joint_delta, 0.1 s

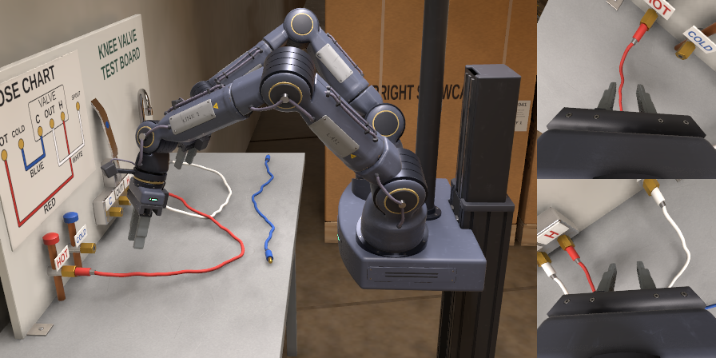R joints -6 41 6 86 -58 48 72, 615 -196 122, 40 -21 -89, -47 -88 0, 36. L joints 4 39 8 79 -46 55 55, 607 277 125, 25 20 -95, 52 -85 -4, 36. Torso joints 527. Base. Camera 202 1351 701, 10 -92 -38, -99 -10 -3

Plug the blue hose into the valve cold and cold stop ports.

R506459458559490494579500 L435475456578481498671500 B500500500
